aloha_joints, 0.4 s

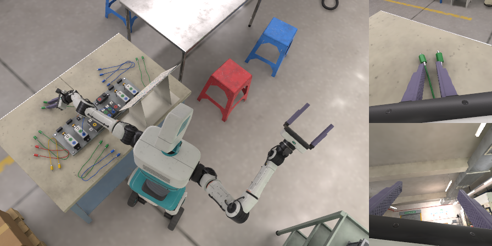R joints 38 144 -17 104 -16 -25 -14, 382 -535 861, 74 -25 62, -13 -96 -23, 128. L joints 46 88 -107 50 62 -44 -64, 82 937 19, -36 71 -61, 89 45 0, 26. Torso joints 388. Base. Camera -487 -209 1995, 43 12 -90, 47 -87 10
[0.809, 1.543, -1.875, 0.865, 1.089, -0.766, -1.121, 0.20, 0.668, 2.516, -0.304, 1.809, -0.273, -0.430, -0.241, 1.00, 0.388, 0.000, 0.000, 0.000]

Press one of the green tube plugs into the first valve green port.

[0.738, 1.520, -1.921, 0.772, 1.219, -0.653, -1.184, 0.20, 0.665, 2.521, -0.302, 1.810, -0.269, -0.432, -0.241, 1.00, 0.388, 0.000, 0.000, 0.000]
